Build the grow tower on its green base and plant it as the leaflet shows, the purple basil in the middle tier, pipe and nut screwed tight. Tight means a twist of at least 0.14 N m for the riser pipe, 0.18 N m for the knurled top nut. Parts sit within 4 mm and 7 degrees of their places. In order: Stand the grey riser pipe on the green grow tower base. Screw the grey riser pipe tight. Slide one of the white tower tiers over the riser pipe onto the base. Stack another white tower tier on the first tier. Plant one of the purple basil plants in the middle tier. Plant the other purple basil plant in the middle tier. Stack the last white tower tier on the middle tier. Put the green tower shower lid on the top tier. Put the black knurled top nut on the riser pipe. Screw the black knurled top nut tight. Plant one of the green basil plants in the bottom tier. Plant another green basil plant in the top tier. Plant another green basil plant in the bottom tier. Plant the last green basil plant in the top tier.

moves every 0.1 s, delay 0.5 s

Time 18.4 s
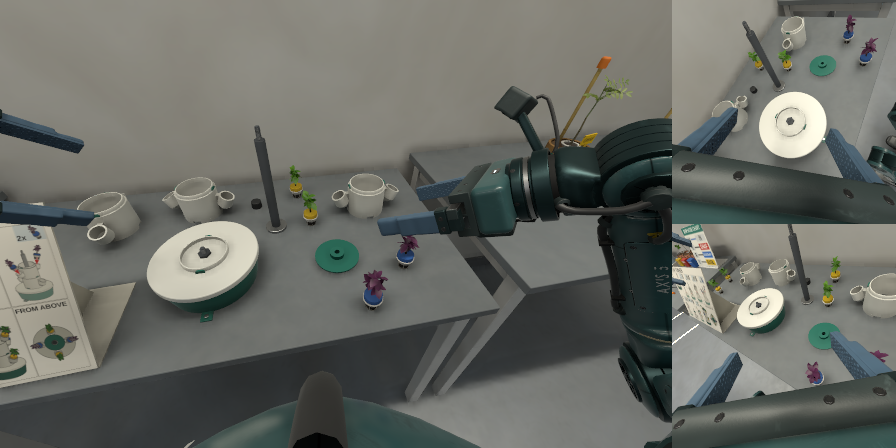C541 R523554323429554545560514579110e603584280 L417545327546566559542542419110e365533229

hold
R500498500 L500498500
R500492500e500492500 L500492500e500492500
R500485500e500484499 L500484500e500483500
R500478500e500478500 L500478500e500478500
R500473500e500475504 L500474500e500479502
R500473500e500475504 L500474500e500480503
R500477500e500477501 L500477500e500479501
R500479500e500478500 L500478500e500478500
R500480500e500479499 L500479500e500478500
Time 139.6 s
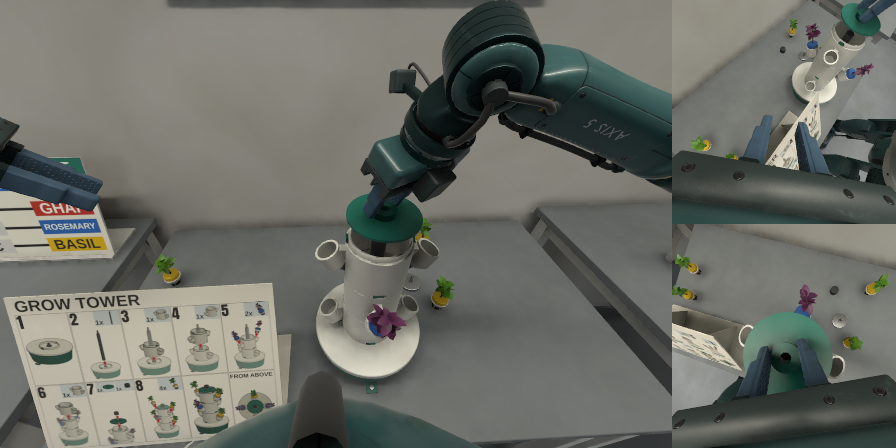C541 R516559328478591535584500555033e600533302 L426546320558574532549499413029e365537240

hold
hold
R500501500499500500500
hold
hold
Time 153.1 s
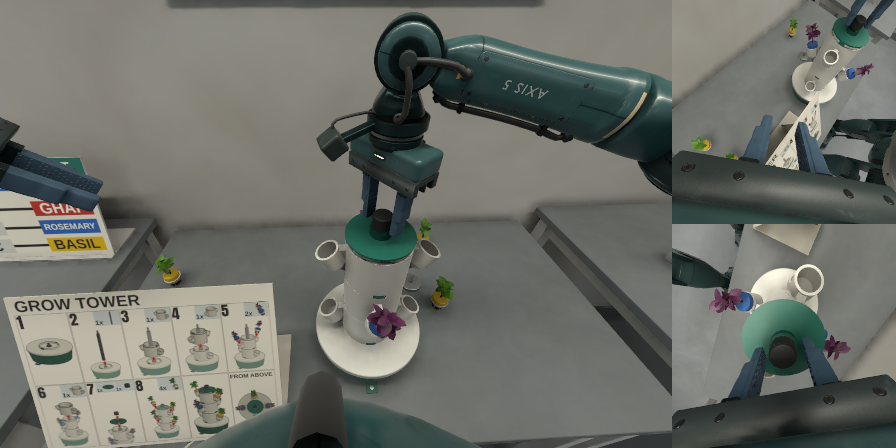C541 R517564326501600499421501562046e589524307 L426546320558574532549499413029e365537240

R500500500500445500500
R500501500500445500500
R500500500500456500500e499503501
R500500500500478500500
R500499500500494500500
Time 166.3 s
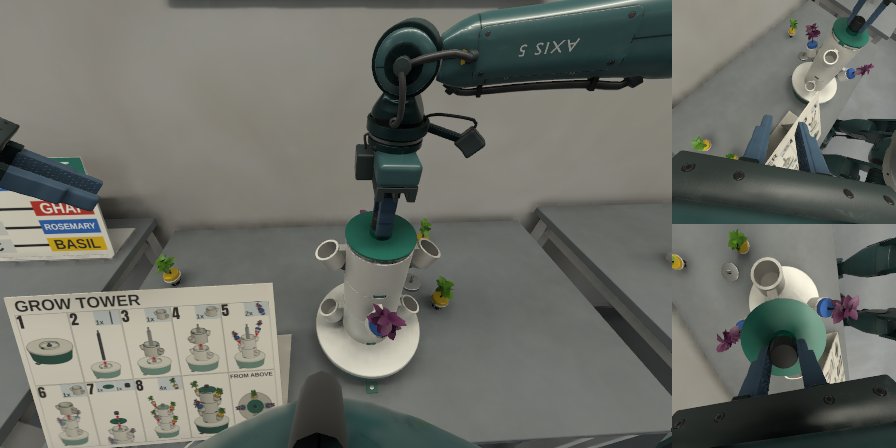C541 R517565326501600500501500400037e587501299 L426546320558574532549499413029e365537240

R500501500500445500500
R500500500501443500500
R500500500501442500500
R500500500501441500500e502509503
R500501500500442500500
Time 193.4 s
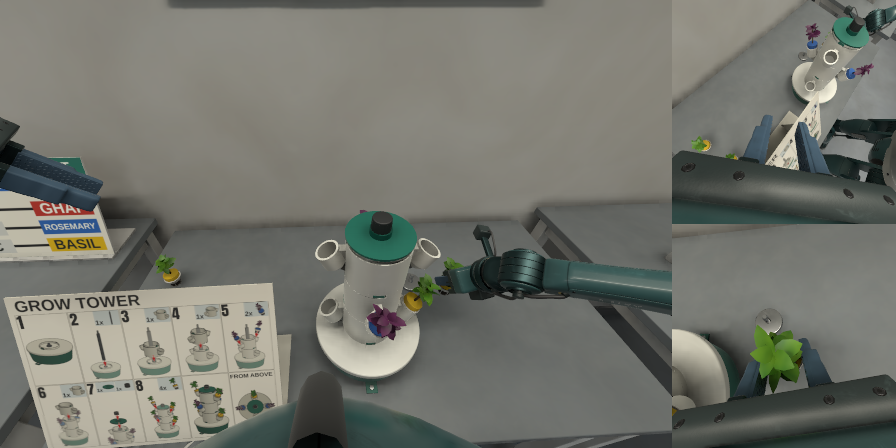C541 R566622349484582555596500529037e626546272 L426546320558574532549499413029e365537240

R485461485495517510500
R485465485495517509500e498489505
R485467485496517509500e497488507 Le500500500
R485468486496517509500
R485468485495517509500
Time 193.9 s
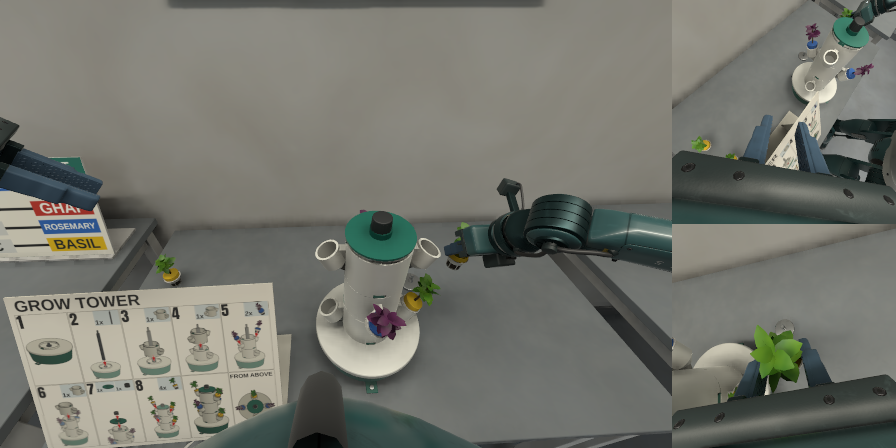C541 R562595344486583554599511510037e628539268 L426546320558574532549499413029e365537240

R484466486495516509500
R485467485496516509500
R485471486496516509500
R483487489497513507500
R483503493498509505500
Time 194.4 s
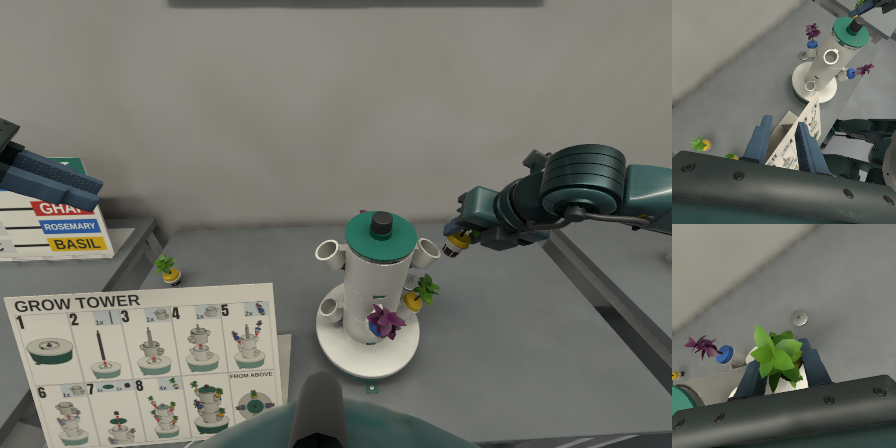C541 R554577336488585551594526478037e627534271 L426546320558574532549499413029e365538240

R489507496
R496503498499501501500
hold
hold
R500503501
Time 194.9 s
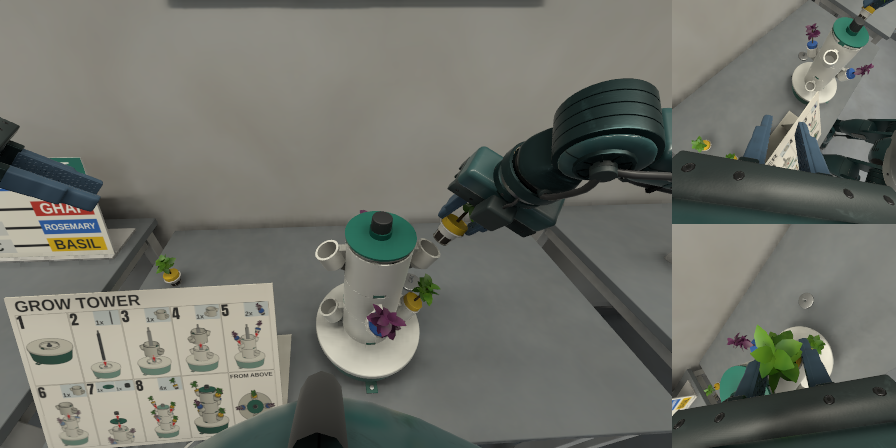C541 R546567330490586550581536454037e623530278 L426546320558574532549499413029e365538240

R499506501500500501500
R497510501e499500501
R494513500
R493513499
R494513499
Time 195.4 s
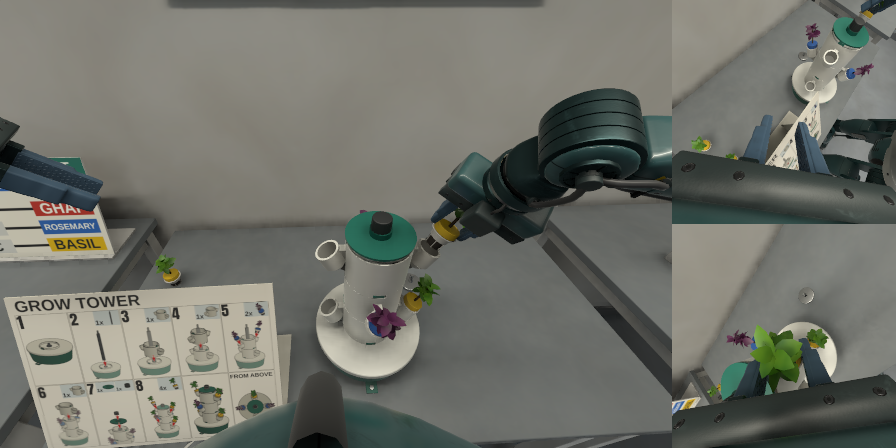C541 R545569329489587549581536453037e622530279 L426546320558574532549499413029e365538240

R495511500
R496508500
R498505501
hold
hold
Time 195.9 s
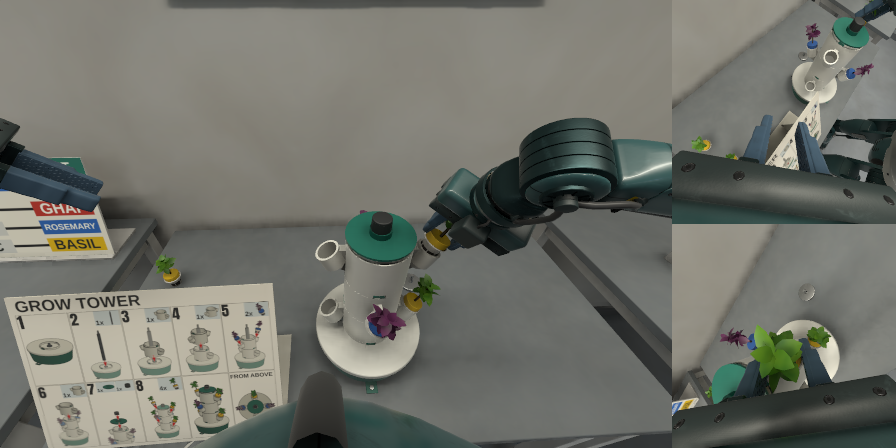C541 R542575329488586549580537453037e621531281 L426546320558574532549499413029e365538240

R500502501499500500521
hold
hold
hold
R500498499
R502488493
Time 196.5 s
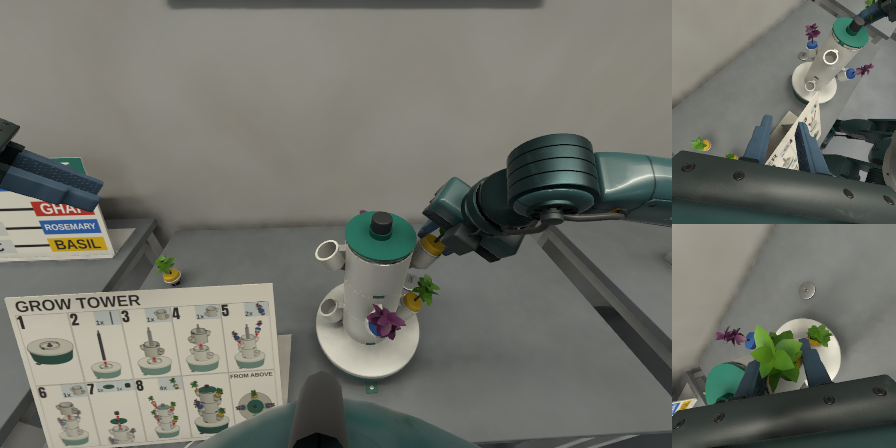C541 R541576329489586549580537453037e620532283 L426546320558574532549499413029e365538240

R504476486
R505466481
R505463480500499500500
R508463485501497499500
R511466494502495498500
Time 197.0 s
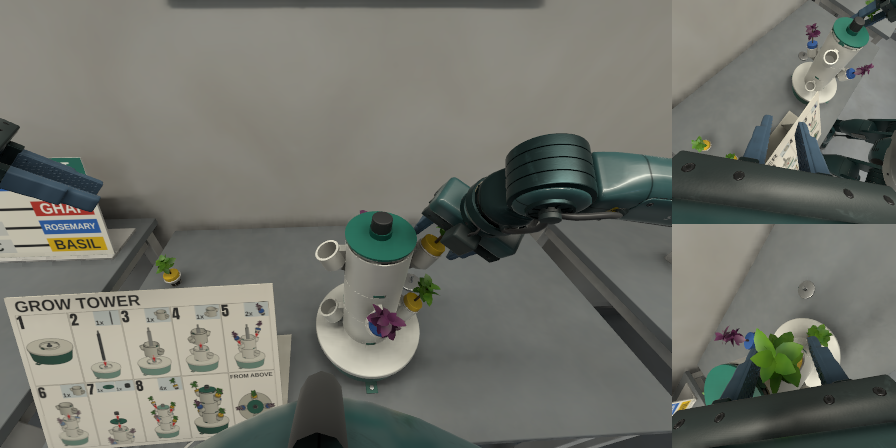C541 R541576329489587548580537453058e620532282 L426546320558574532549499413029e365538240

R515475510504490496500
R517484524505486494500
R519490528506484493500
R519491525507483493500
R517492520507483493500
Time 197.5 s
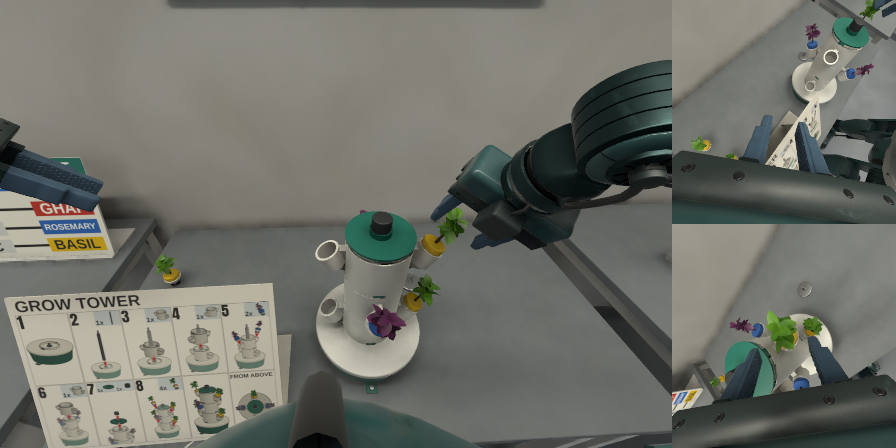C541 R545559321488586549582537456058e624526276 L426546320558574532549499413029e365538240

R516492516507483493500
R515493512507483493500
R514494507507483493500
R513495503507484493500
R513495500507484493500
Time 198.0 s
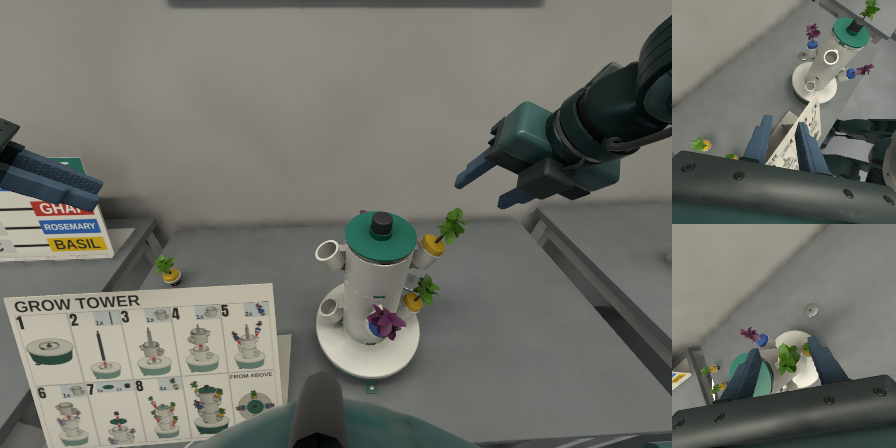C541 R554551332483583553594530483058e627529269 L426546320558574532549499413029e365538240

R512496496507483493500
R512497493507483493500
R511497489506483493500
R509497486506484494500
R508499485505486495500
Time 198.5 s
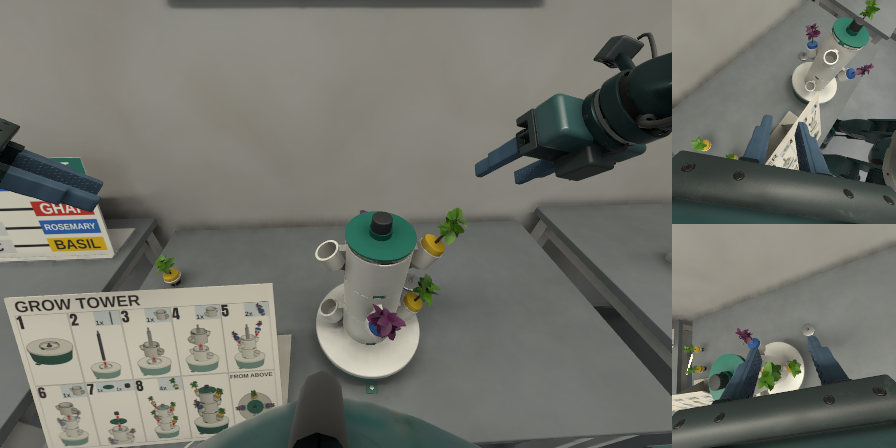C541 R561548336476579557597518515058e631532261 L426546320558574532549499413029e365538240

R506500486504489496500
R503500492502494497500
hold
R500500500500499500500
hold
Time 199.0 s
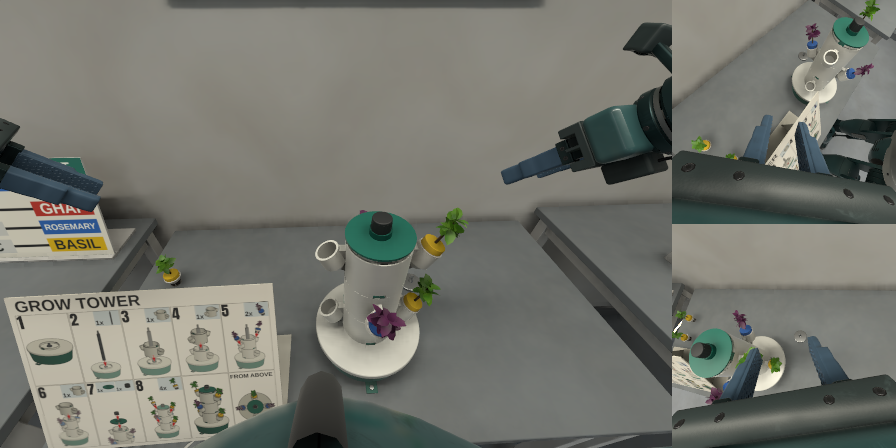C541 R567546331468576557589504545058e634534249 L426546320558574532549499413029e365538240

R500500500500500500500
R500500500 B500500499
B498503494
B494507486
B490512475
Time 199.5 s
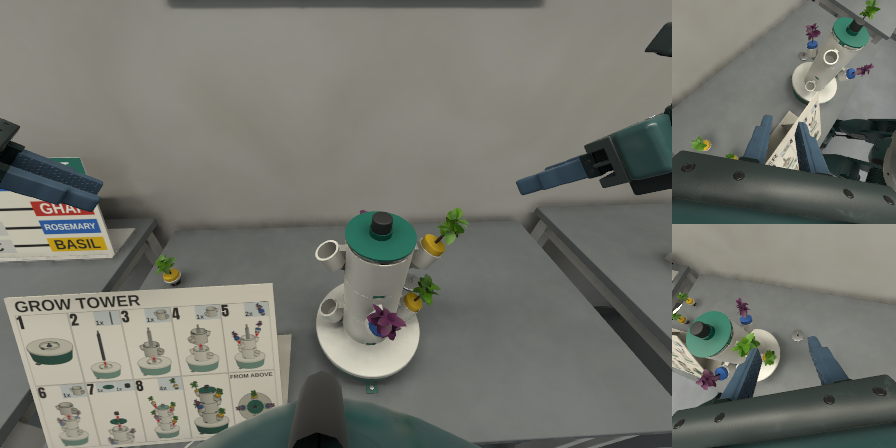C541 R568546328466575556585500552058e634535246 L426546320558574532549499413029e365538240

B486516464
B483521454
B479526444
B477530437
B475533431
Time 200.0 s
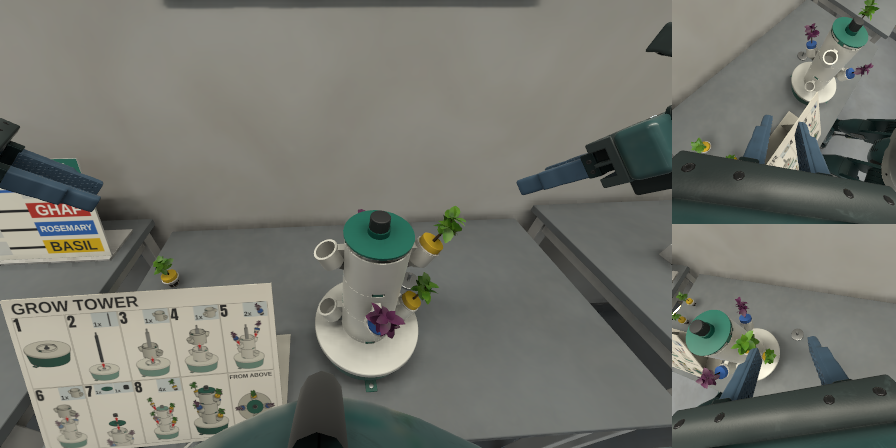C541 R568546328466575556585500552058e633535244 L426546320558575532549499413029e364538241

B473535425
B472537420
B471539418
B471540417
B470539417
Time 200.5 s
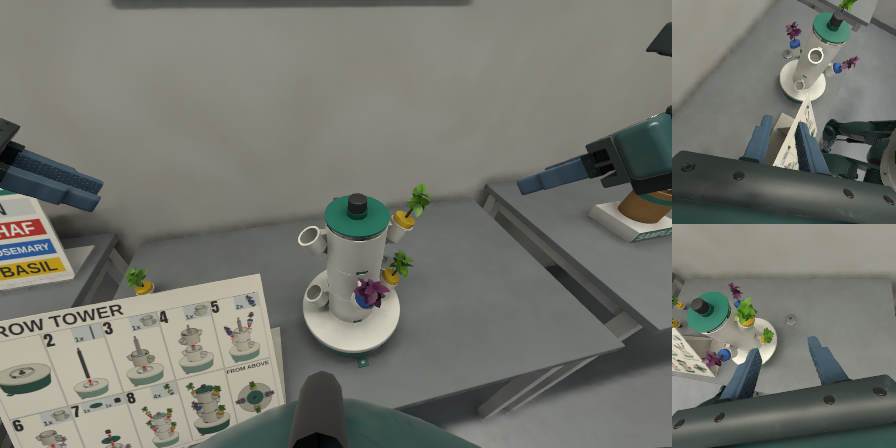C541 R568546328466575557585500552058e633535241 L426546320558574532549499413029e364538242

B471538420
B473536423
B475534428
B476531434
B478527441
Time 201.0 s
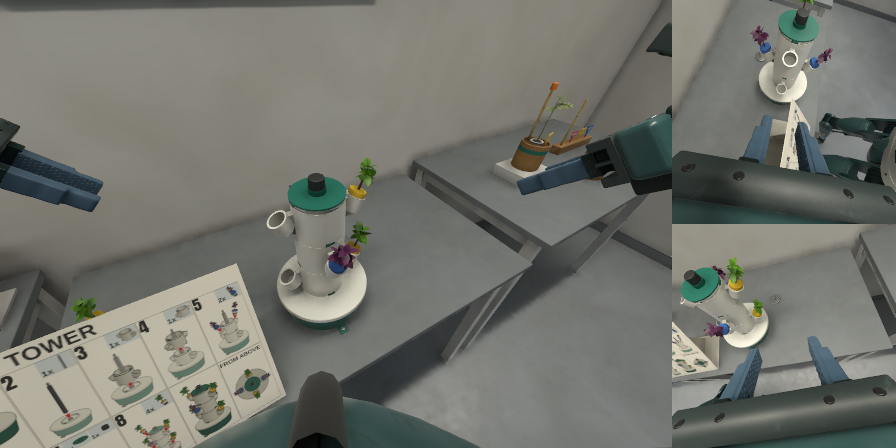C541 R568546328466575557585500552058e633535240 L426546320558574532549499413029e364538243

B482523450
B485519459
B488514469
B492509480
B497504490
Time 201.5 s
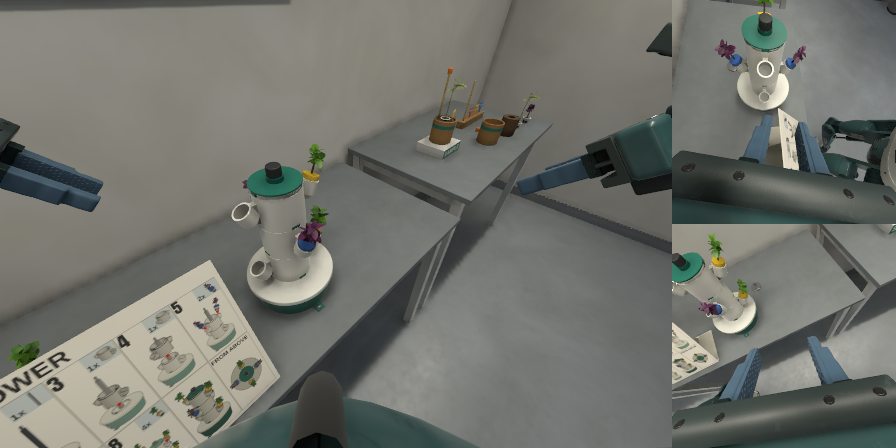C541 R568546328466575557585500552058e633535242 L426546320558574532549499413029e364538242

hold
hold
hold
hold
hold
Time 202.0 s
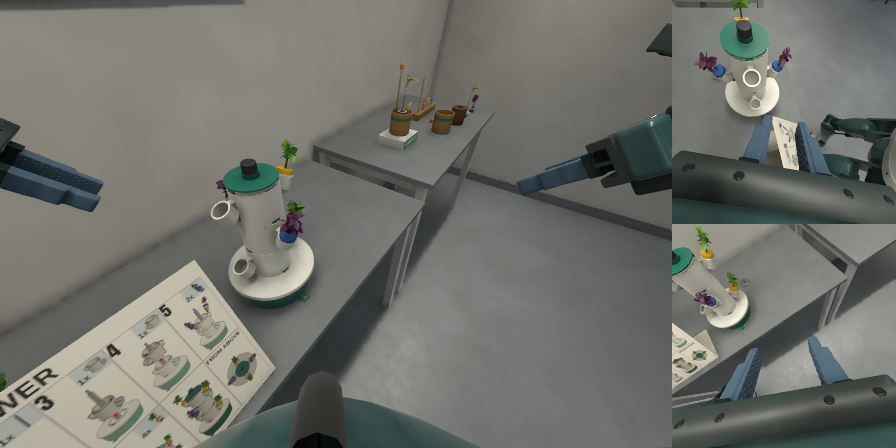C541 R568546328466575557585500552058e634535246 L426546320558574532549499413029e365538241

hold
L488501491500499500538
L474503481499498501500
L463508473499498502500
L458514470499498502500
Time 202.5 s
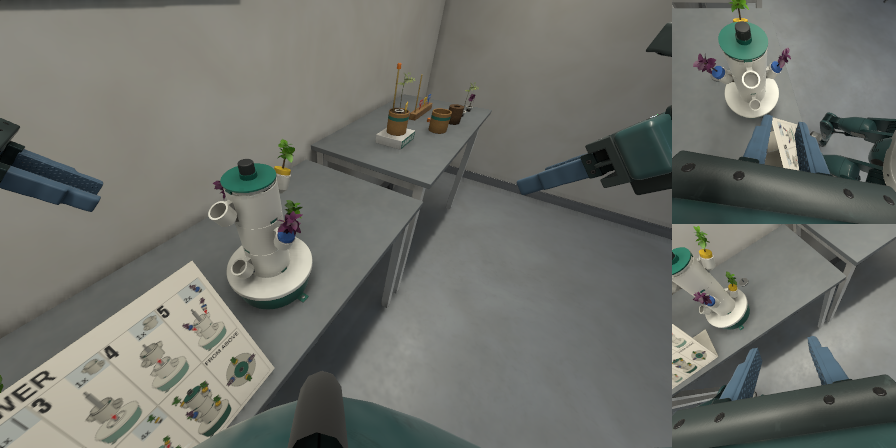C541 R568546328466575557585500552058e634535246 L426546320558574532549499413029e365538240

L458522470499497502500
L459528470499497502500
L461534472499498502500
L463537474499498501500e512494469
L466541476498498501500
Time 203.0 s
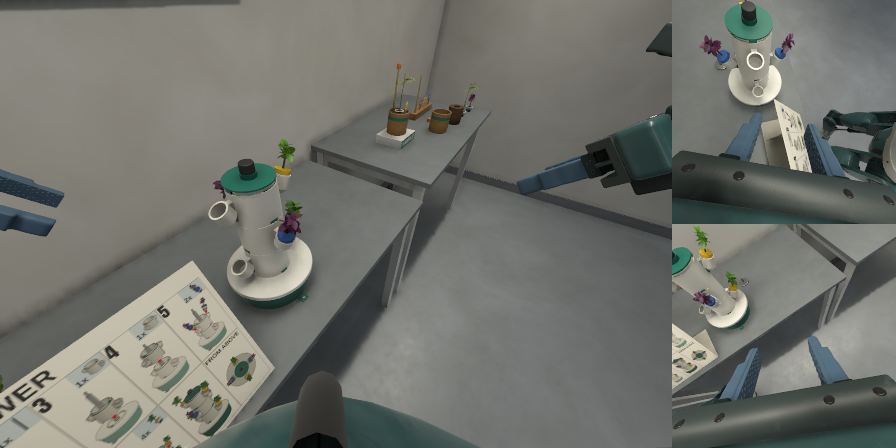C541 R568546328466575557585500552058e634535246 L412549310556576533552499414062e366531222

L469543477498498502500
L470546478499498502500
L472548479499498502500
L474549480499498502500
L475549482499498502500
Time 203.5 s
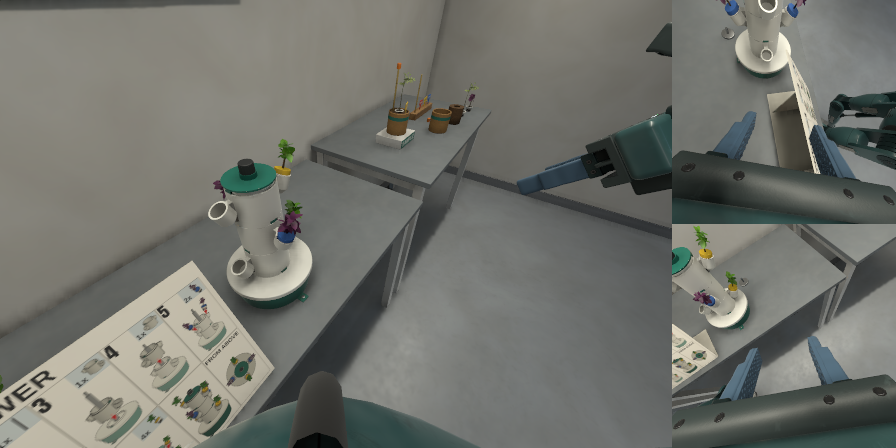C541 R568546328466575556585500552058e634535246 L392567296553578534556499417067e372525202

L476550483499498502500
L477551483
L478552484499499502500e494514508
L479551485499498502500e493514511
L483544487e493511513
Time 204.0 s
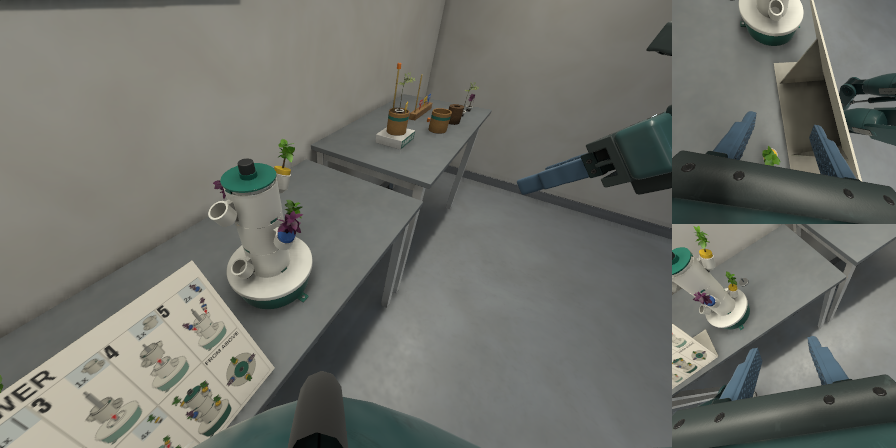C541 R568546328466575557585500552058e634535246 L378592285549580535558499419067e374525198

L486536489499499501500e494510512
L491520494
hold
L500500500
hold
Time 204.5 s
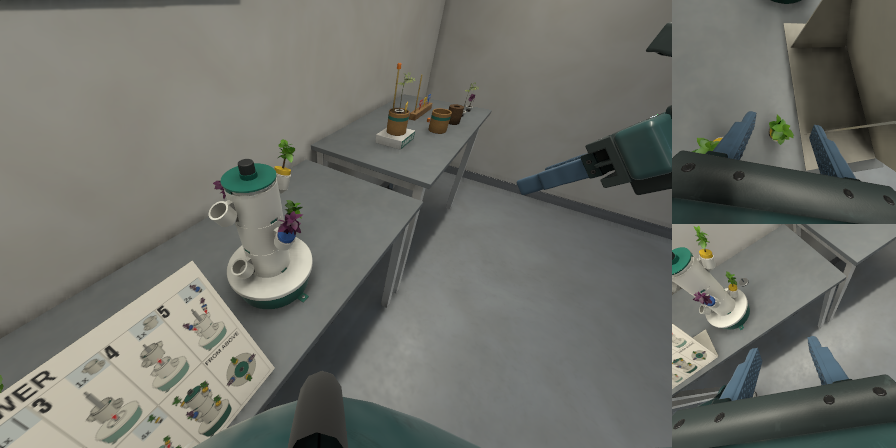C541 R568546328466575557585500552058e634535246 L367618277547581535560499420067e371531203

hold
hold
L504511500
L507522500
L509531503499500501500
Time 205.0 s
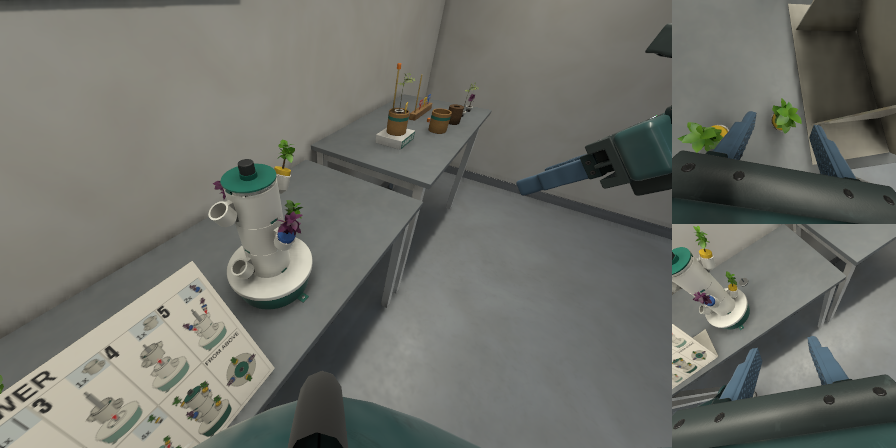C541 R568547328466575557585500552058e634535246 L365623276546581535561499421067e370533205

L509534505
L509532506
L507528506
L505523505
L504518504
L502510502
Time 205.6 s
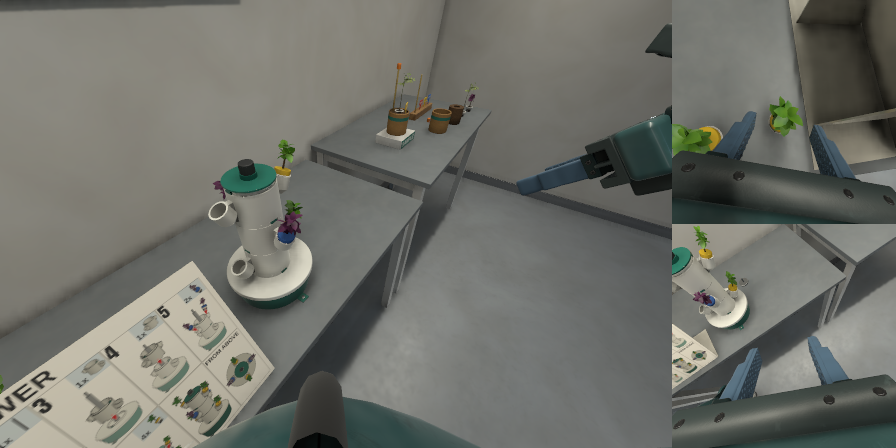C541 R568546328466575557585500552058e634535246 L368633277546582534561499421067e368536211

hold
L500500500
L501500500500500500460
L500500500500500500460
L500500500500500500460
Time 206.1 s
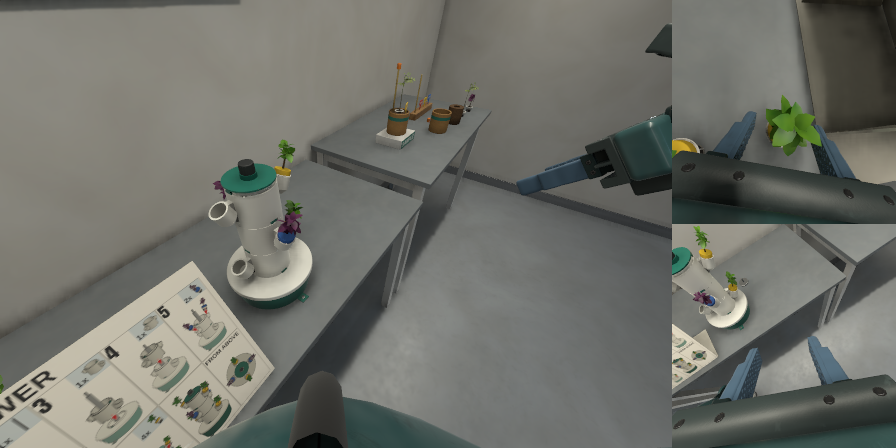C541 R568546328466575557585500552058e634535246 L371646279546582534561499421067e366540221

L500500500500500500460
L500500500500500500460
L500500500500500500460
L500500500500500500490
L500500500500500500490
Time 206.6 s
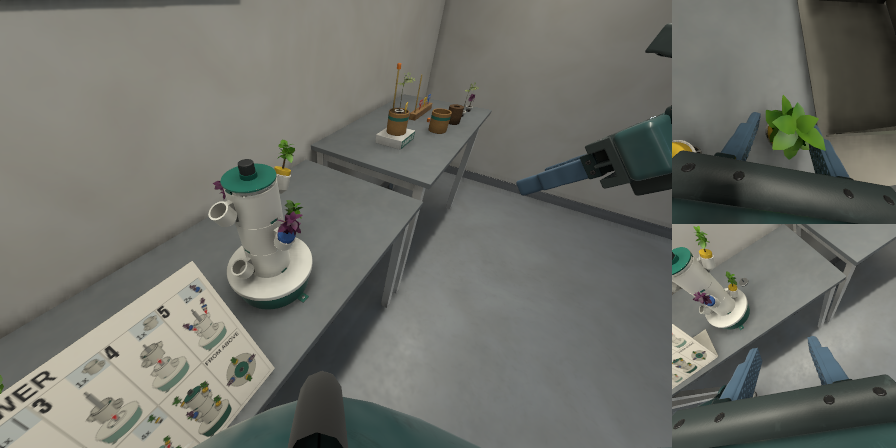C541 R568547328466575557585500552058e634535246 L371646279546582534561499421049e366540221

L500500500500500500490
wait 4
L501485501
L502471504501501500500
L506465516502505500500
L511467532504509499500
L516475545506513498500
L519483549507515499500
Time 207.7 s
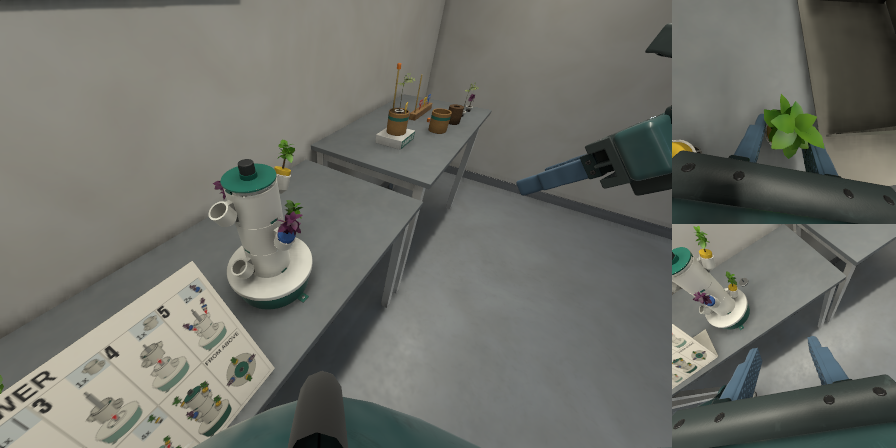C541 R568547328466575556585500552058e634535246 L371644279546582534561499421041e366539219

L523486551507516499500
L526486550507515499500
L529486547508515499500
L531485544508516499500
L535484542508516499500
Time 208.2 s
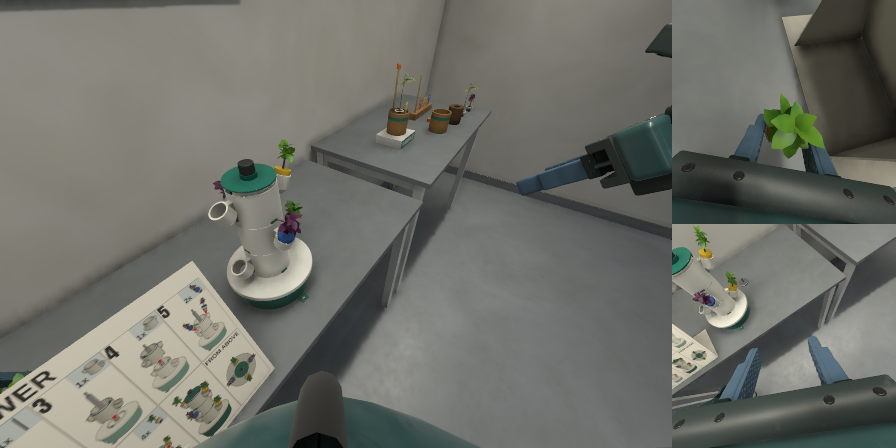C541 R568546328466575557585500552058e634535246 L378629296553579532546505411041e365538222

L538484540507516500500
L540484536507516500500
L542483533508516499500e508499537
L544483530508516499500
L546482528507515499500
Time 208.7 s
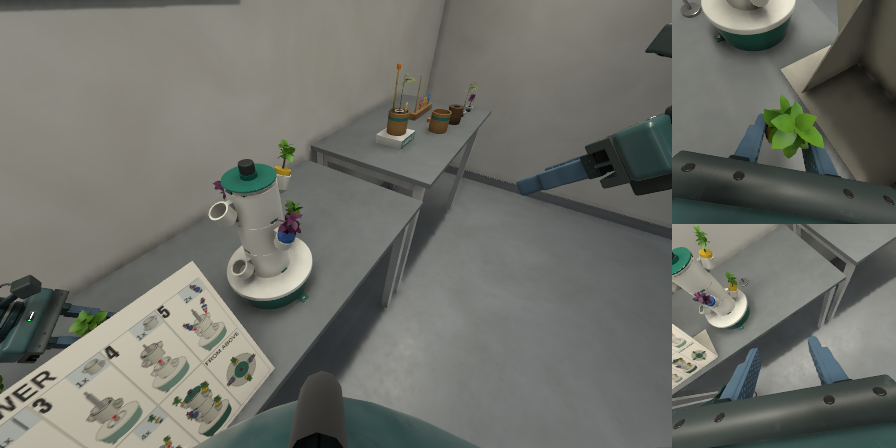C541 R568546328466575557585500552058e634535246 L393622320563574525519517403041e365542242

L548483525507515499500
L549483523507515499500
L548485519506514499500e515498531
L545488517506513499500e517496532
L534500515504509500500e516503526
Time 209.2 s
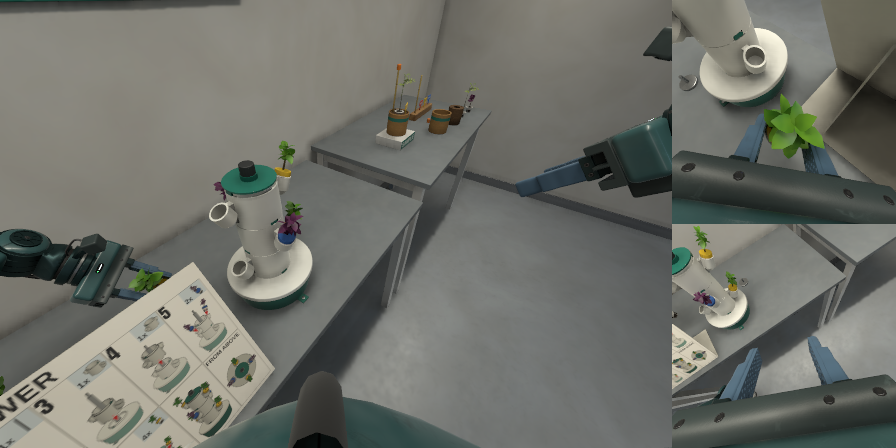C541 R568547328466575556585500552058e634535246 L416614337569570516492529405041e370543260

L522512513502504500500e514509520
L510513507501501500500
hold
L500500500
hold
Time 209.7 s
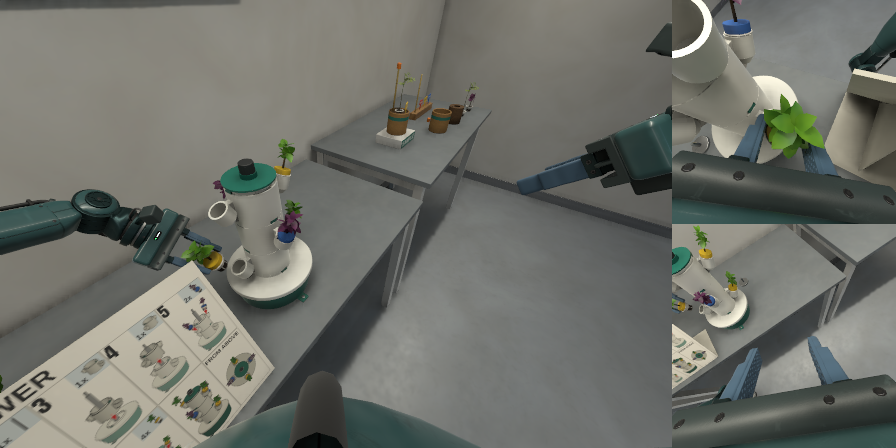C541 R568546328466575557585500552058e634535246 L439607346573568506470539413041e378542276

hold
L502502500500501499500
L503504501501501498500
L504509503
L504513504
L504514505e506512506
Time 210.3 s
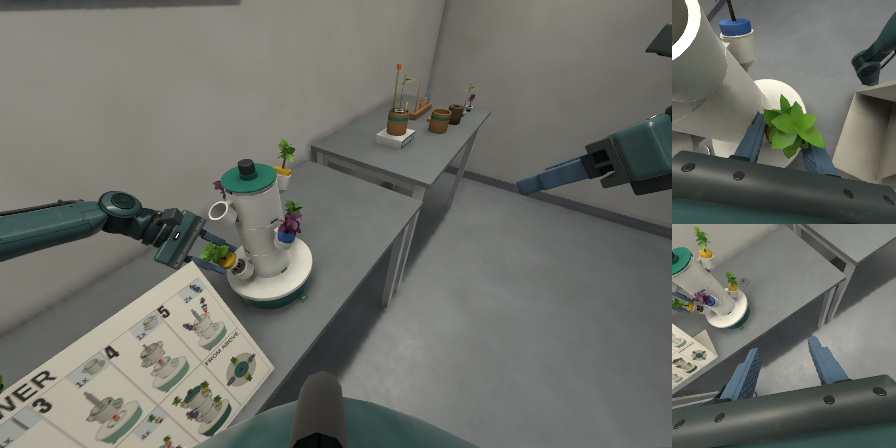C541 R568546328466575557585500552058e634535246 L442610348573568506469540414041e380544279

L503513505e505513503
L503511504
L502508503
hold
L500501501
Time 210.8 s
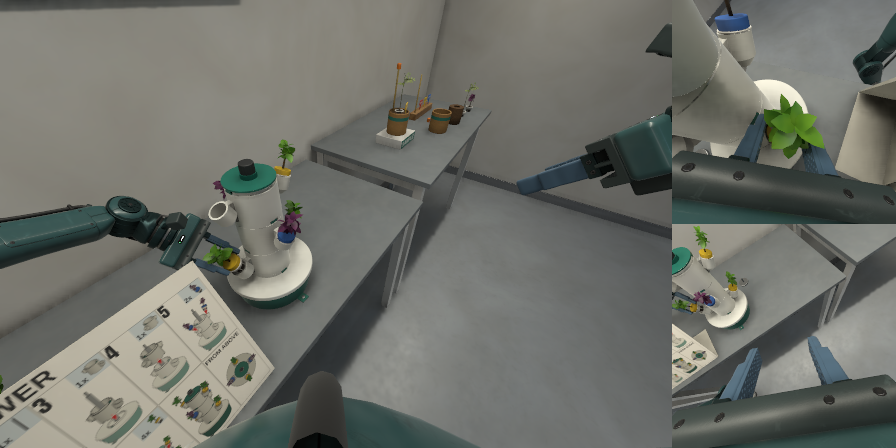C541 R568546328466575557585500552058e634535246 L444614349574567505469541414041e382548281

hold
hold
L500501500500500500517
hold
hold
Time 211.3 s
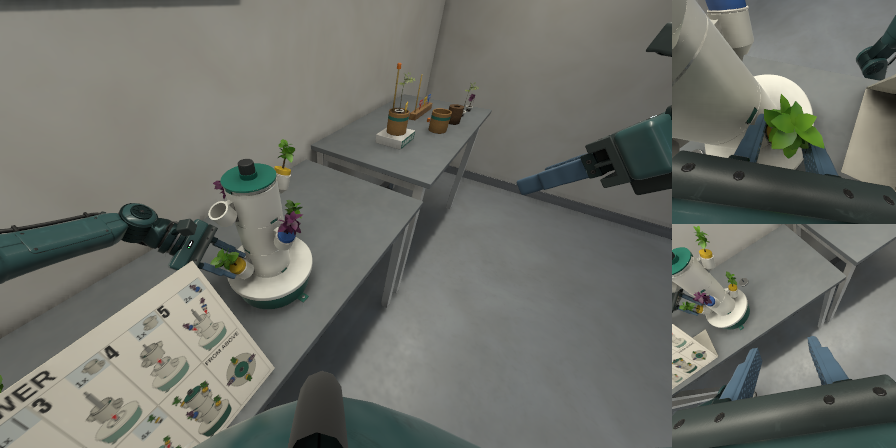C541 R568546328466575557585500552058e634535246 L445619351574567506469541414041e384551282

hold
hold
hold
L495494501
L486485500
L476477498
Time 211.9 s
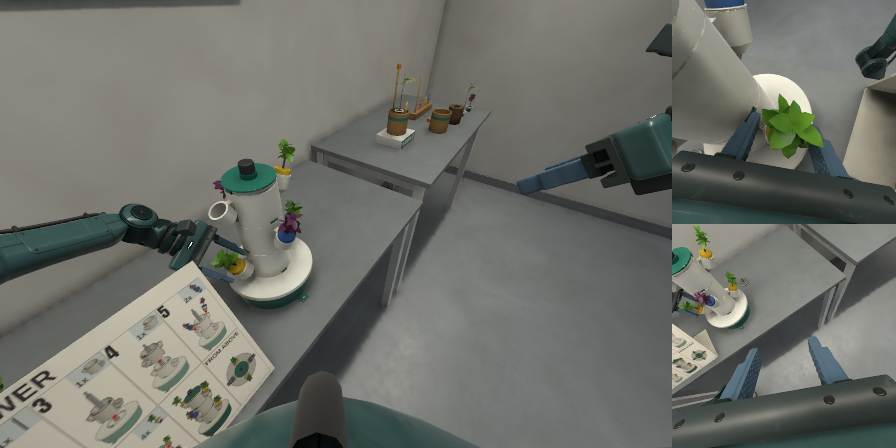C541 R568546328466575557585500552058e634535246 L445619351574567505469541414058e384551282

L471473497
L468473496
L466474494500501501500
L463484487501503504500e489486486
L459498478502506509500
L456509470502509512510
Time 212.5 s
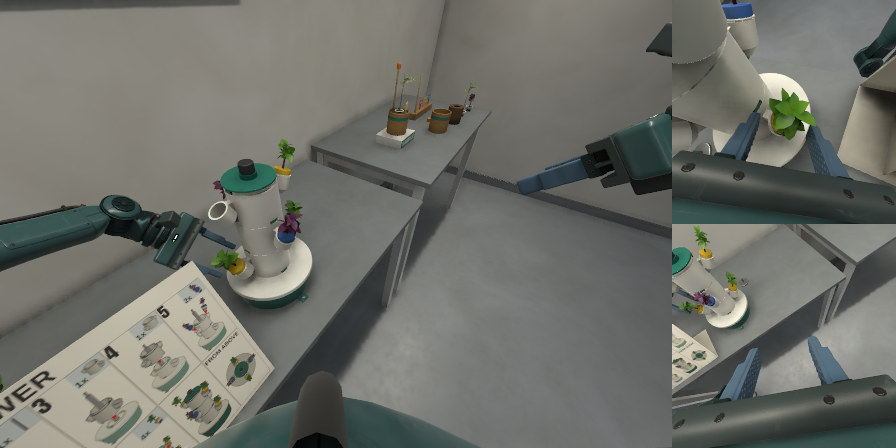C541 R568546328466575557585500552058e634535246 L436611350574567506469541414058e380548278

L455512467503510513500
L455513467503510513500
L455513468503510513500
L455512469502510512500
L455512469503510512500
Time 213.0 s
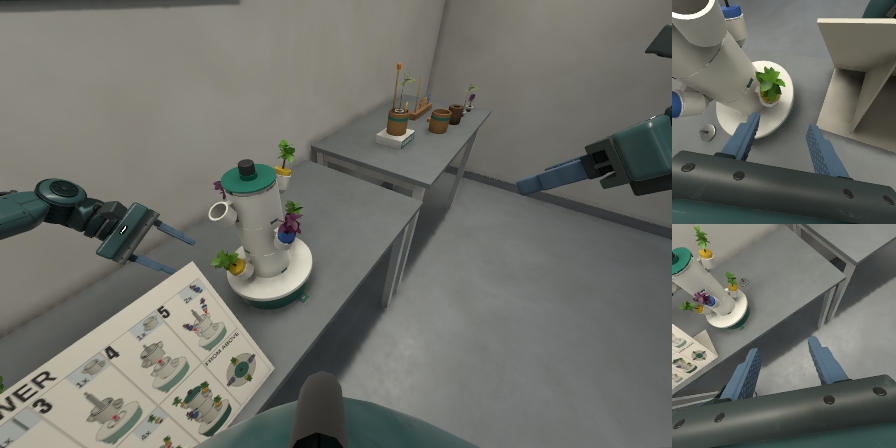C541 R568547328466575557585500552058e634535246 L416606342567575502458540418061e374542269

L455512468503510513500
L454512468503510513500
L455512469503510513500
L455512469503510513500
L455511469503510513500
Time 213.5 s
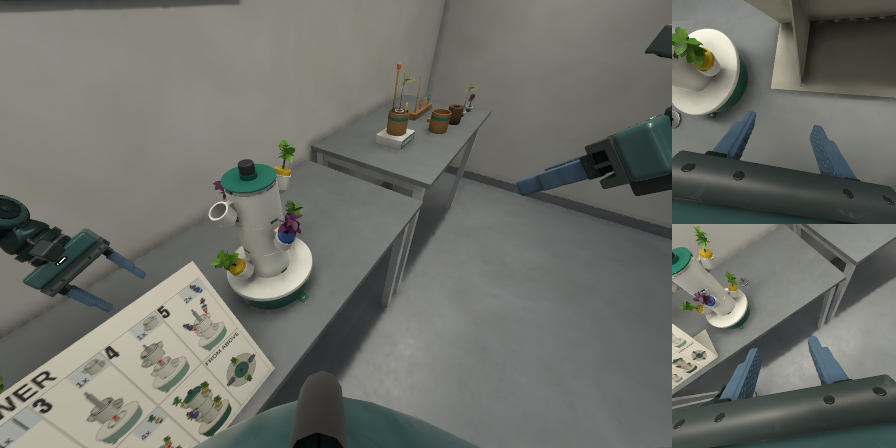C541 R568547328466575556585500552058e634535246 L392612326548588497436532430068e368541255

L454511469503510513500
L454511469503510513500
L455511469502510513500
L459510472502509512500
L465508476502507510500
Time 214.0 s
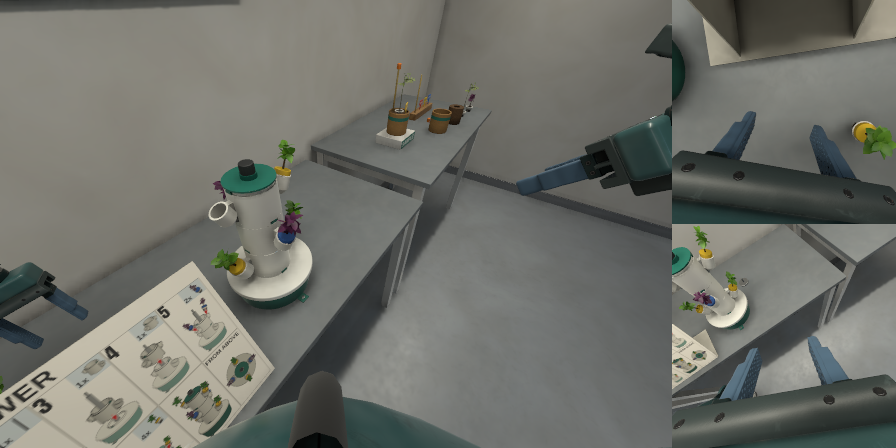C541 R568547328466575557585500552058e634535246 L368618309525597496419519445068e365540241

L475506484502505507500e501501486
L488502493e500502493
Le500501498
hold
hold
